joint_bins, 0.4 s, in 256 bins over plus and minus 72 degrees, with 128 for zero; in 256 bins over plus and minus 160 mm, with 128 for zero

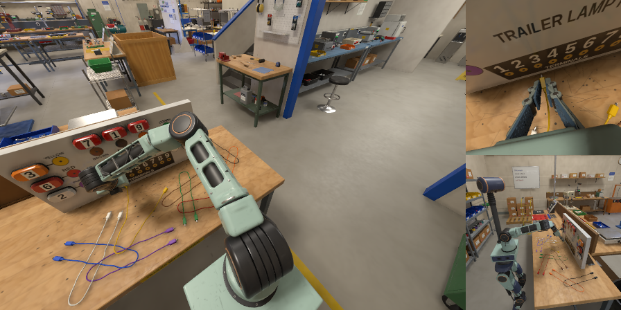R joints 9 74 66 92 -112 64 93, 656 271 76, 58 -3 -82, -2 -100 2, 13. Torso joints 433. Base. Head -35 44. Camera -13 88 713, 59 -41 -70, -57 -82 0

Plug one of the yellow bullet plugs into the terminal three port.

127 130 127 124 127 125 124 0 127 128 128 128 128 128
